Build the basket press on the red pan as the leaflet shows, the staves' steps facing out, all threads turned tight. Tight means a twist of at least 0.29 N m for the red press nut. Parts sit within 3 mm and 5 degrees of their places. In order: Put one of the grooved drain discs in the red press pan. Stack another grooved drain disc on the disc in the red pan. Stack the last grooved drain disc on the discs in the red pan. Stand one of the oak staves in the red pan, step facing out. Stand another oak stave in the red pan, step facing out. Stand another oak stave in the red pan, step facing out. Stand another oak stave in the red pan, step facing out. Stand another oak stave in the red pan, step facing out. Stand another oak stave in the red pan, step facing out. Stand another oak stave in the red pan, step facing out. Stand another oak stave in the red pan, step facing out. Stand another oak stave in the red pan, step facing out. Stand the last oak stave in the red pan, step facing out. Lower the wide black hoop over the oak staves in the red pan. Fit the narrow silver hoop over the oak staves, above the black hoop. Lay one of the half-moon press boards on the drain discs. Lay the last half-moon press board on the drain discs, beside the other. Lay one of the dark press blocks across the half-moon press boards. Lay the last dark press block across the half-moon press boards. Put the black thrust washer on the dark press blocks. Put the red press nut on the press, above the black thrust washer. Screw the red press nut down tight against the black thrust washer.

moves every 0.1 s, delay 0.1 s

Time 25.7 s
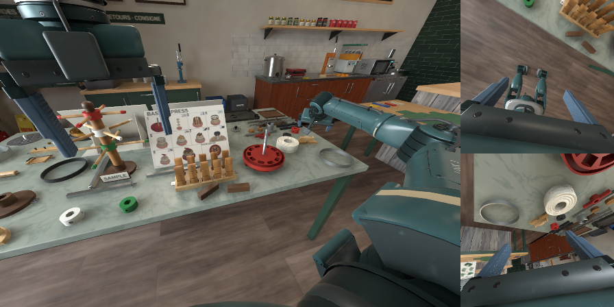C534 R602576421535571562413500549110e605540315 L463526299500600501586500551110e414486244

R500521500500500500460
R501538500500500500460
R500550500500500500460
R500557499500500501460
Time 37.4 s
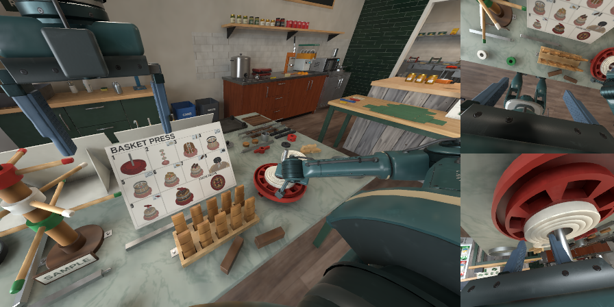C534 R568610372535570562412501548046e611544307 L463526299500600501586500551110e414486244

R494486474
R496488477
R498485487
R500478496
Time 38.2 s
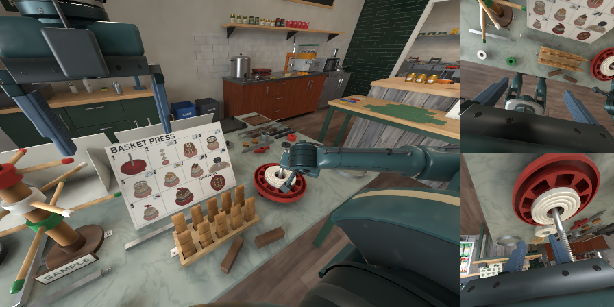C534 R566589362535570562412501548046e616541300 L463526299500600501586500551110e414486244

R528476545
R532500551
R533518553
R531529551
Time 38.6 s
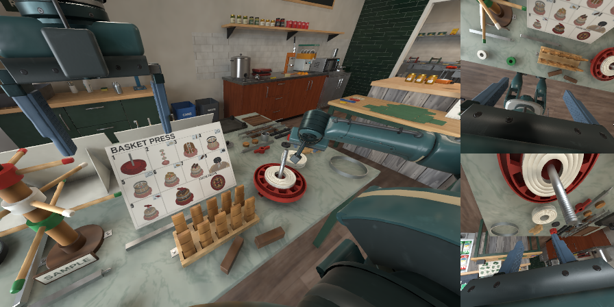C534 R577578380535571561413501549056e617540299 L463526299500600501586499551110e414486244

R530535549
R530539547
R529541547501500501500
R528542545
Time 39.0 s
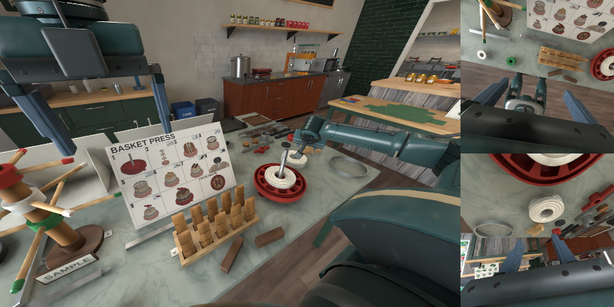C534 R590591401535571561413501549056e613542305 L463526299500600501586499551110e414486244

R526542541e479510526
R521541534
R514533523
R506526510
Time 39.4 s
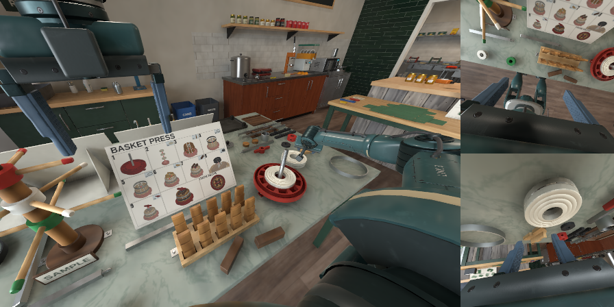C534 R601608418534571562413499549056e603546316 L463526299500600501586499551110e414486244

R502515504
hold
hold
hold
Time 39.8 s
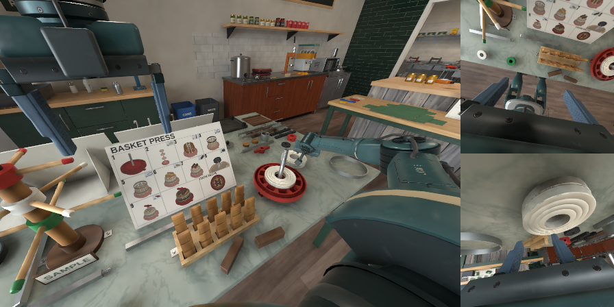C534 R603615421534571562413499549056e600549319 L463526299500600501586499551110e414486244

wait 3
R500501500
hold
R500501500
hold
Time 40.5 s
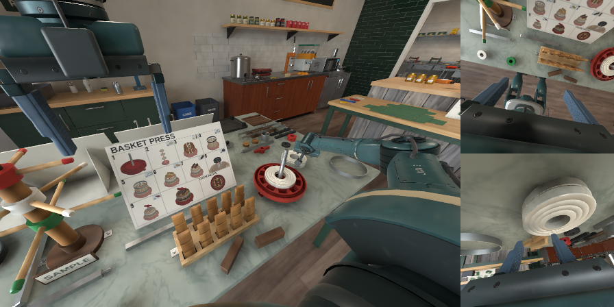C534 R603615421535571562413500549056e600549319 L463526299500600501586500551110e414486244

hold
R499508500
R498516500499500500500
R498518500
R499515500500500500460
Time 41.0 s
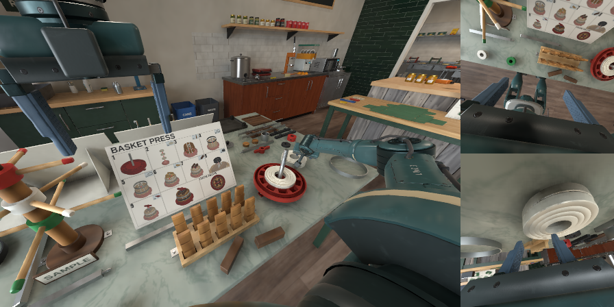C534 R602619421534571561413500549056e599550320 L463526299500600501586500551110e414486244

R500509499500499500460
R501504500500500500460
R501501500500500500460
R500501500500500500490
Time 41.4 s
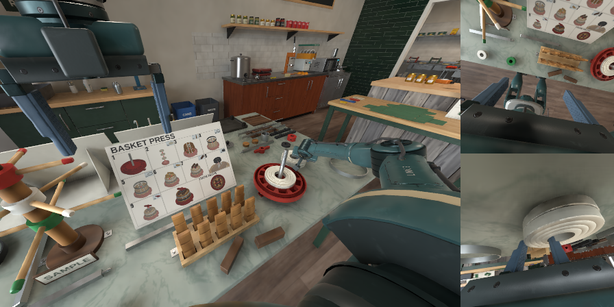C534 R602623421534571561413500549043e598552321 L463526299500600501586500551110e414486244

R500501500500500500490
R500501500500500500490
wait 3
R499492499
R499480498
R497463496
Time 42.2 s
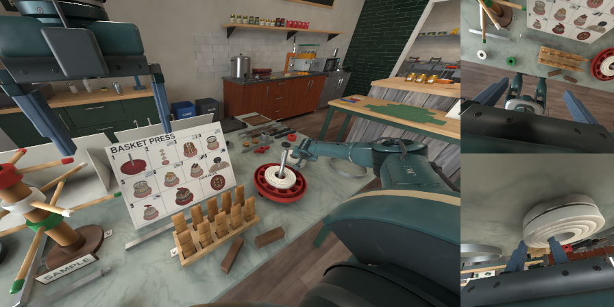C534 R602621421535571561413501549042e598551320 L463526299500600501586500551110e414486244

R493451491
R488445483
R483445476
R479449470
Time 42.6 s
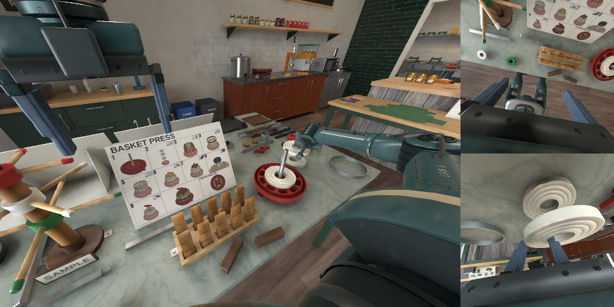C534 R599604416534571561413500549042e605545314 L463526299500600501586500551110e414486244

R476453465
R473458461
R471462458
R469464456
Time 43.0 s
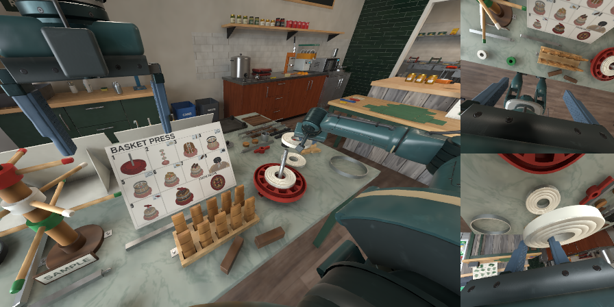C534 R588582400534571562413500548042e612541306 L463526299500600501586500551110e414486244

R469468454
R468474453501500500500
R470483455
R477504466
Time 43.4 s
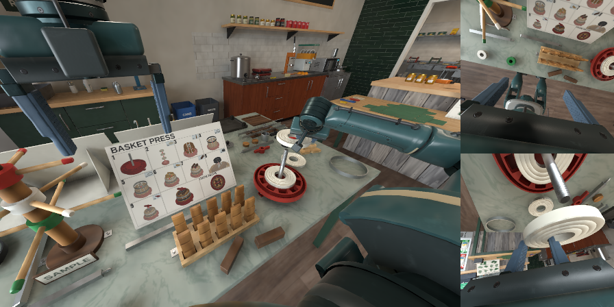C534 R575570380534570562412500548042e615540301 L463526299500600501586500551110e414486244

R485523479
R493537490
R497541497
R499544499
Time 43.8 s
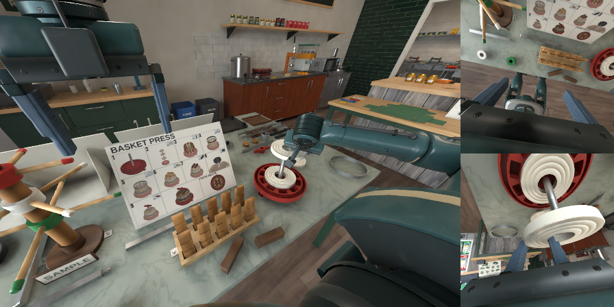C534 R570580372535570562413500549042e615540301 L463526299500600501586500551110e414486244

R500544499
R500543499
R500540499499500501500
R500533499
